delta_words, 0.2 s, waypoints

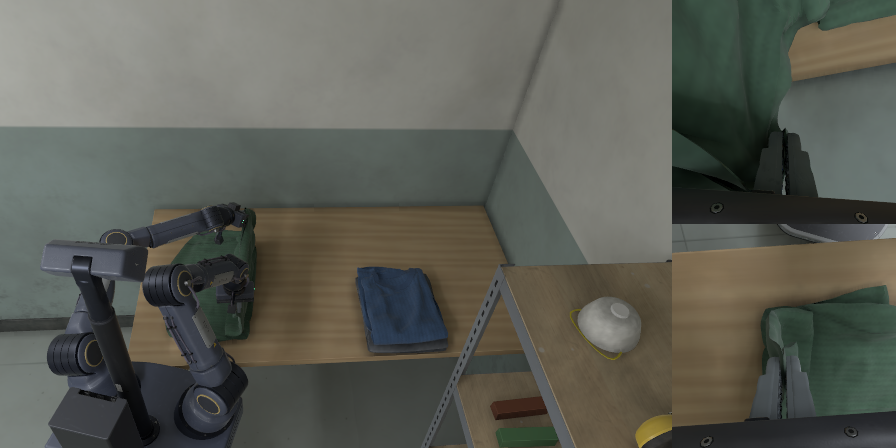R -201 1436 1070, -2 99 12, -99 0 -13, 4. L -224 1427 1494, 39 56 73, -88 0 47, 3. Base. Camera 1603, 6 70 72, 100 -8 0

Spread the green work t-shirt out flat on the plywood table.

R right 1 down 31 tipaway 0 close 4 L right 3 down 33 tipnear 1 tipleft 1 close 3 B500500500
